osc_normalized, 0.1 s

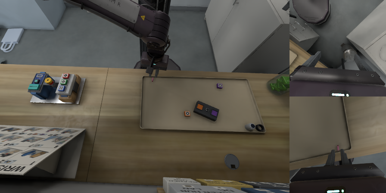R 246 -294 818, 1 0 -100, -75 -66 -1, 18. L 410 422 975, 0 0 -100, 0 100 0, 110. Base. Camera 512 -552 1353, -33 26 -91, 61 79 0

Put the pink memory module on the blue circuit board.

[-0.001, -0.005, -0.058, 0.000, 0.001, 0.014, 0.67, 0.000, 0.000, 0.000, 0.000, 0.000, 0.000, -1.00, 0.000, 0.000, 0.000]
